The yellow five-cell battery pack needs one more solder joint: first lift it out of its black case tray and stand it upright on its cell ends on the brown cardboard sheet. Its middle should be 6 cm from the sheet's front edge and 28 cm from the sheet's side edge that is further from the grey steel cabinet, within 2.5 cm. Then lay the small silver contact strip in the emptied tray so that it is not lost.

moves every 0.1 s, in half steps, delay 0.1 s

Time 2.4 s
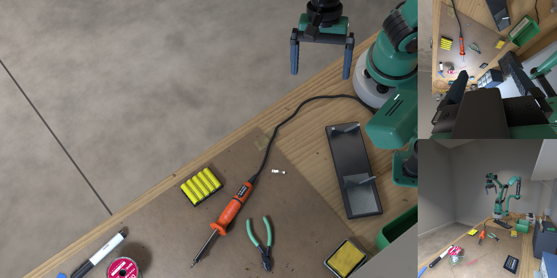C565 R537762399500588453597490480076

hold
R495506498502490508500
R484516494506474522500
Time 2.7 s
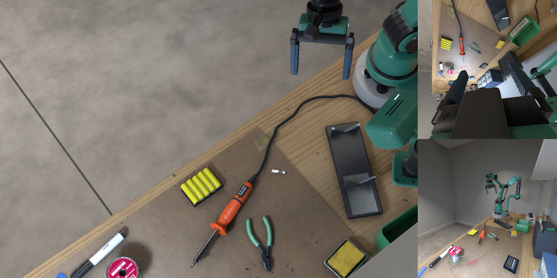C565 R537762399500589453598491481076

R473526491511456537500
R465534488515442550500
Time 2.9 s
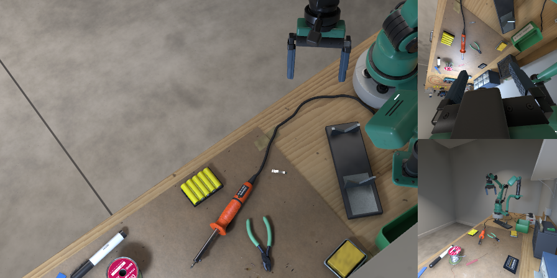C565 R535764399496590456600501494076

R460538486519432558500
R459538484522428558500
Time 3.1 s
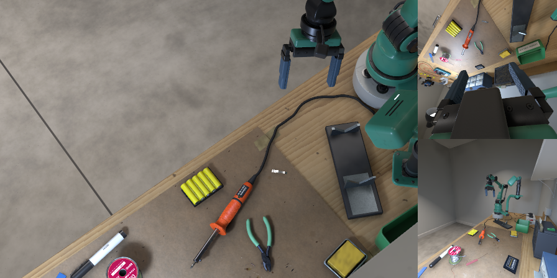C565 R531768397487591460596521517076

R456538481525426561500
R456538483526430559500
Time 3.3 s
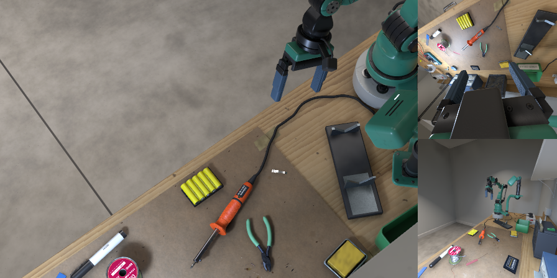C565 R526772395478590463580539545076

R456540483531430556500
R458538482536430556500
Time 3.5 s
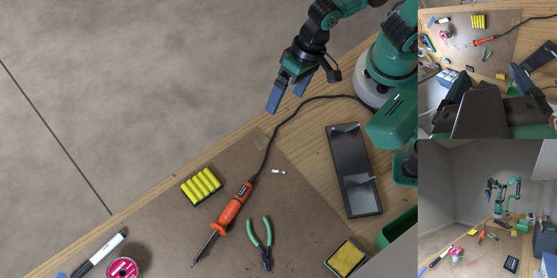C565 R521777393467588465555548568076

R458538482540428552500
R459540484547430546500
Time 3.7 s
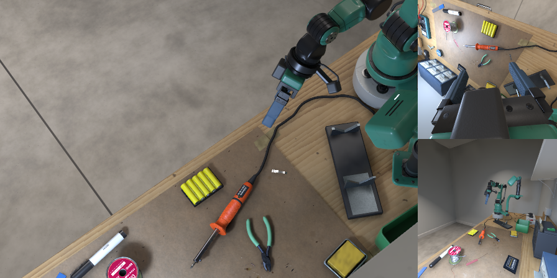C565 R517781391458585467524545586076

R458542482551428542500
R458542482555430536500
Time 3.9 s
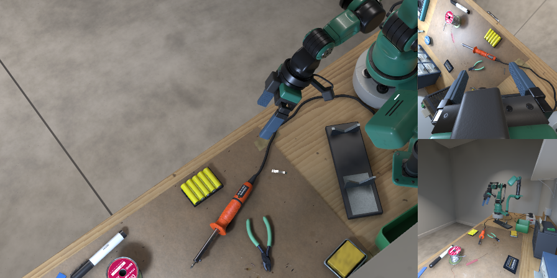C565 R512786389452583471493529595076

R459542484559432531500
R457544485566432526500
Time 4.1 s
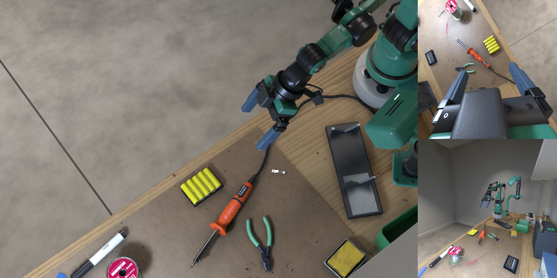C565 R507790388448582475465506594076

R460544486569434518500
R461544488571436510500
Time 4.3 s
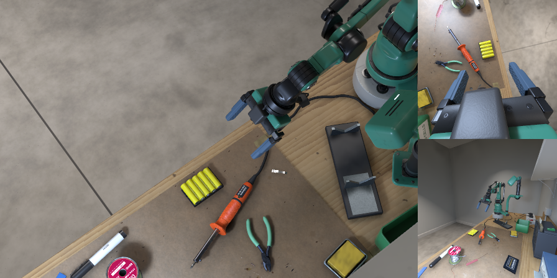C565 R503795386446583483444480580076

R460546486575436504500
R461544488576440497500
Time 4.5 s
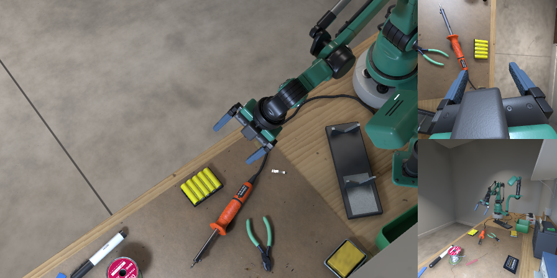C565 R499800384447584493428459556076

R461546488579442489500
R461544488578446482500
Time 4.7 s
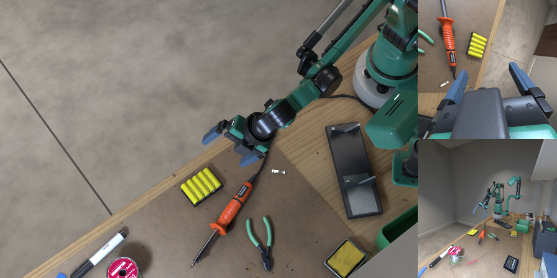C565 R494805383449585507418449524076

R461546488578450478500
R461548488578452473500
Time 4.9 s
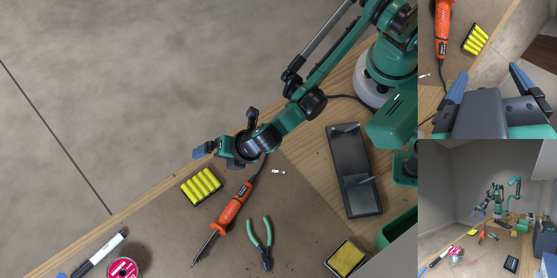C565 R490810382452585522412452492076

R464550491572456470500
R470550492560464469500
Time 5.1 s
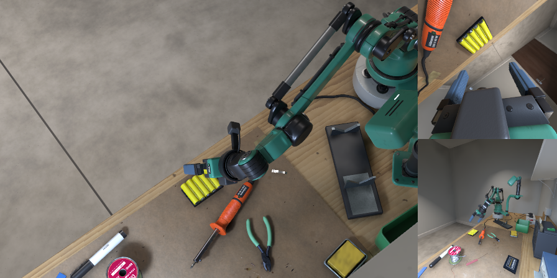C565 R485815381455581539412468465076

R474550492551470473500
R487548495533478482500
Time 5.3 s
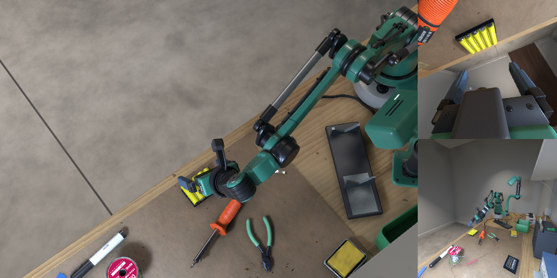C565 R482821380459576551415488449076

R496542497517486490500
R500524500505492497500
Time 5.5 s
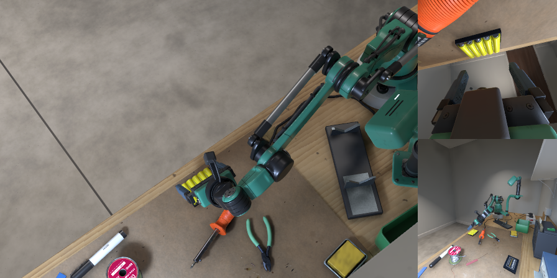C565 R481826379460572556418499442076

hold
R500500500500500500500
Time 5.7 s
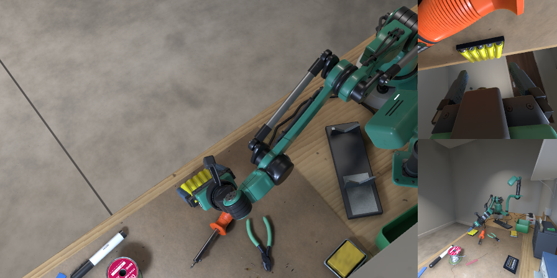C565 R481828380459572556420500440076

hold
hold
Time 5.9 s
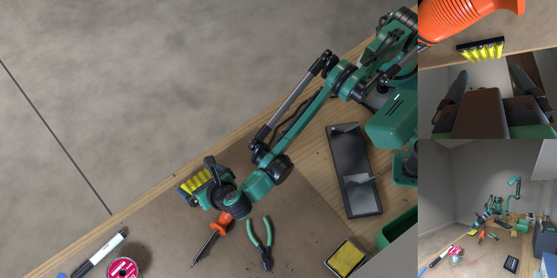C565 R481828379459572556420500440076

R500514500
R503526501
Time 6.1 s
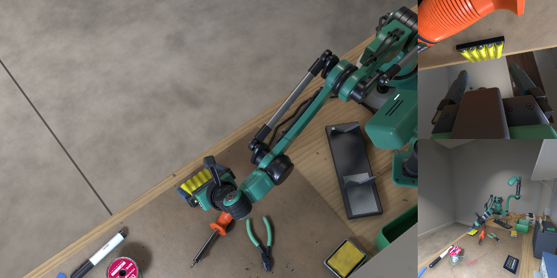C565 R481828379459572556420500440076

R503524501
R502518499
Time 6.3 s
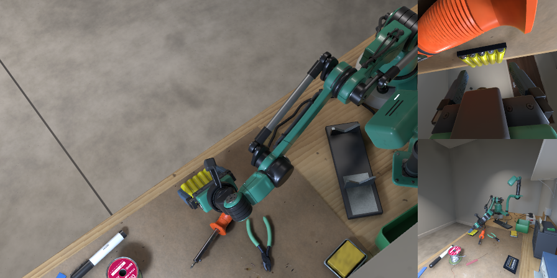C565 R482831380459572556420500440076

R500516500
R500516500
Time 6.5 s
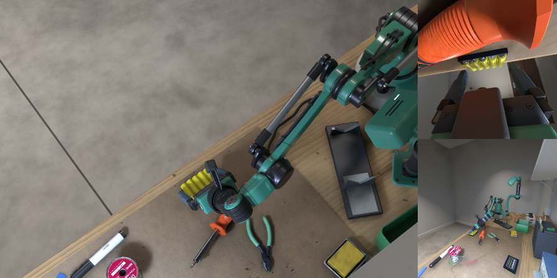C565 R482833379459572556420500440076

hold
hold
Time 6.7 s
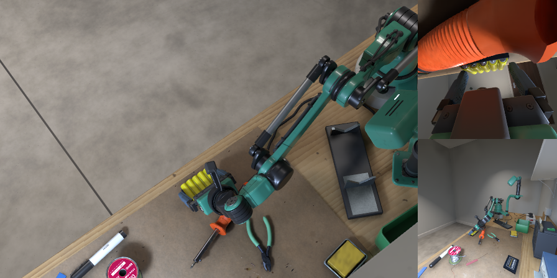C565 R482835380459572556420500440076

hold
R500502500498500501460
R500502500498500501460
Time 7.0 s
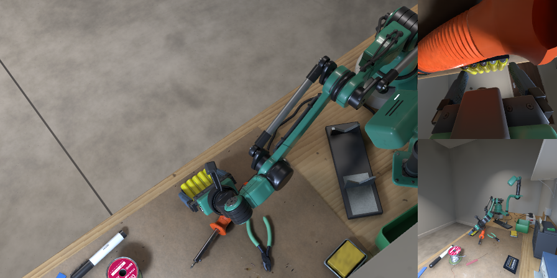C565 R482835380459572556420500440076

R500502500500500500460
hold
